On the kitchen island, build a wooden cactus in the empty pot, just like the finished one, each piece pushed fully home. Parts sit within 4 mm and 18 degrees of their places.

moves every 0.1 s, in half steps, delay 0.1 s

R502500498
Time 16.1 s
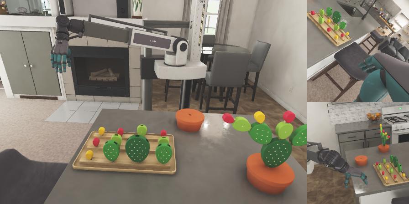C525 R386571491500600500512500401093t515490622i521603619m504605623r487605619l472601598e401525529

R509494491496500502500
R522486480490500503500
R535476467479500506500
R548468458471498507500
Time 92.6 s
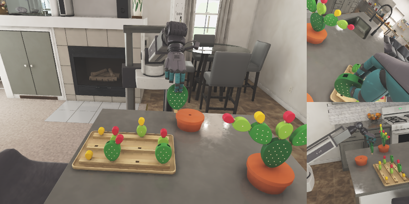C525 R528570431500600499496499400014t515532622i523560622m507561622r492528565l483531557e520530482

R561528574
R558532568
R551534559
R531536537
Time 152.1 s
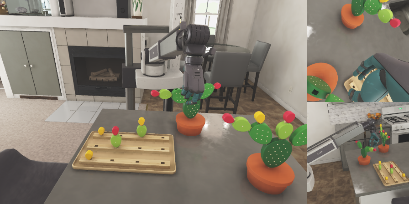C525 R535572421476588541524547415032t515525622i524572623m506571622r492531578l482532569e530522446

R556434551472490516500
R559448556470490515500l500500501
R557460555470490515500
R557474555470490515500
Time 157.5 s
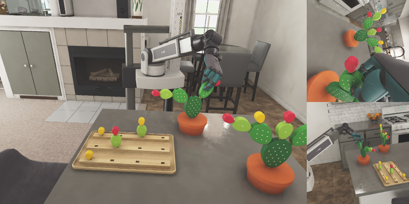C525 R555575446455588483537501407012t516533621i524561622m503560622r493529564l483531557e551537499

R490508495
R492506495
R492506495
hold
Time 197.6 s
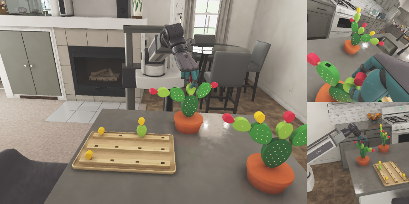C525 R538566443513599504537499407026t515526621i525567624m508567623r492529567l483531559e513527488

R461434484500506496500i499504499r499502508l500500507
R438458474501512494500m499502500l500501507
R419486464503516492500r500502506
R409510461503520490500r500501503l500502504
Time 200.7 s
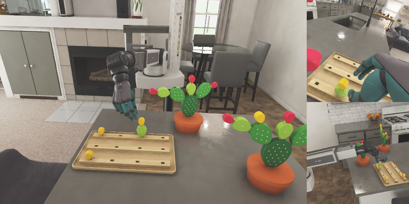C525 R480598418536593497492500400030t515526622i524571623m507570623r491531578l482532570e467557472

R522558498t500505500i500498500m500495500
R520554496t500504500i500498500m500495500
R516544497t500504500i500498500m500495500
R510526499t500504500i500498500m500495500
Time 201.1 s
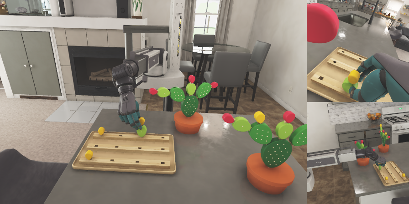C525 R485610417536593497492500400019t515531622i524568623m507563623r491531578l482532570e471567472

Rt500502500i500498501m499500500
Rt500499500i500498501
Ri500496500
Ri500493499m500499500
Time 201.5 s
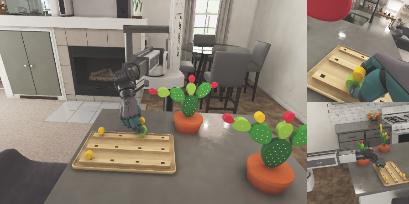C525 R486612417536593497492500400018t515532622i524566623m506564623r491531578l482532570e472568472

Ri500493499
Ri500494499
Rt500507498i500499500m500497499r500500499
Rt501514496i499498500m500495498r500499496l501499497
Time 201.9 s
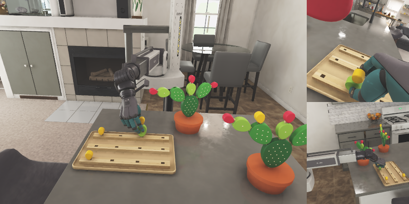C525 R486612417536593497492500400016t515530623i524560622m506563623r491531578l482532570e472568472

Rt502517494i499496499m500494497l502499496
Rt502515495i499494499m500493497r500499496
Ri499492498m500492497r500499496l502500496
Rr500499496l501499496
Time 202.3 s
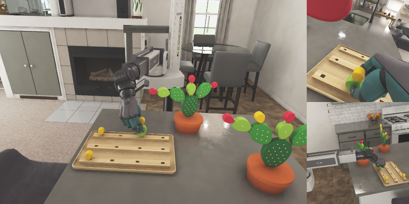C525 R486612417536593497492500400013t515533622i524561623m506562623r492530574l483531566e472568472

Rr500499496l501499496
R500496498r500499496l501499496
R500480498r500499496l501500496
R498458500r500499496
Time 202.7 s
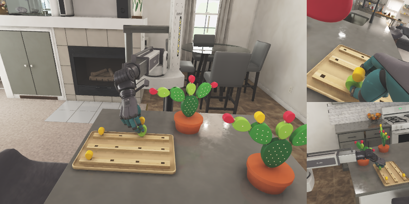C525 R486610417536593497492500400013t515533622i524561623m507562623r492529569l484530560e472566472

R500436500r500499496
R502420500r500500496l500501498
R504406500
R506398503
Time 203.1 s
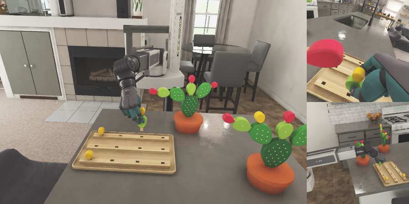C525 R486593418535593497492500400013t515533622i524561623m507562623r492528565l483531557e472552472

R506394503
R506394501500498500500t502514495r500501498
R506396501
R508398503500498500500
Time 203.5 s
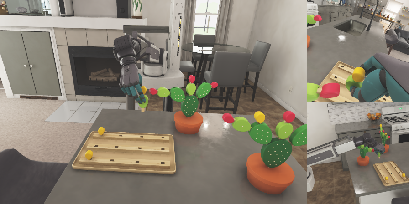C525 R488570418535594497492500400013t515533622i524561623m507562623r492529564l483531556e473532471

R516398505500498502500
R527402511500496504500
R549414519499492506500
R568430528499488508500
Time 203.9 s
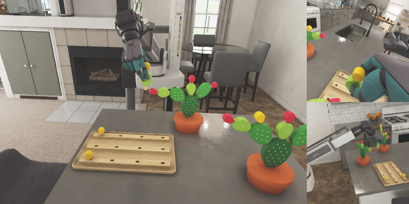C525 R492551420533594497495499400013t515533622i524561623m507562623r492529564l483531556e479514473

R581454536499486508500
R591474539499484510500
R597488539499484510500
R597496541499484510500
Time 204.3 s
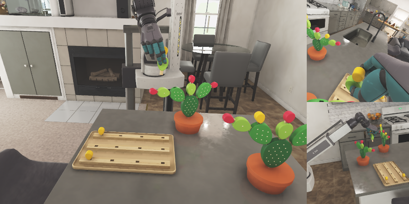C525 R510542429526597499505498400013t515533622i524561623m507562623r492529564l483531556e495507479

R597502541499482512500
R597502541499482512500
R597504541499484510500
R595510541501484510500
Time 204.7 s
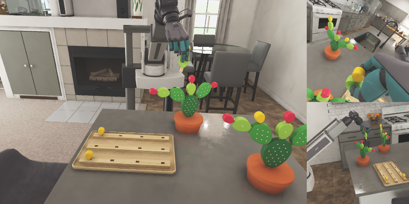C525 R532542438516599501518498402013t515533622i524561623m507562623r492529564l483531556e514507487

R595518541501484510500
R593524539499484510500
R587528536499484510500
R573530531499486508500
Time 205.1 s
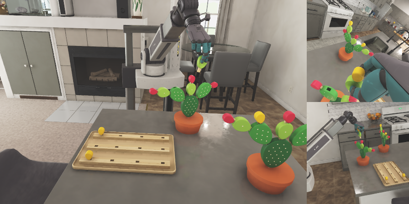C525 R555547449506600502531499405013t516533622i524561623m507562623r492529564l483531556e531510494

R544534520500492504500
R513536507500496502500
R498522498
hold
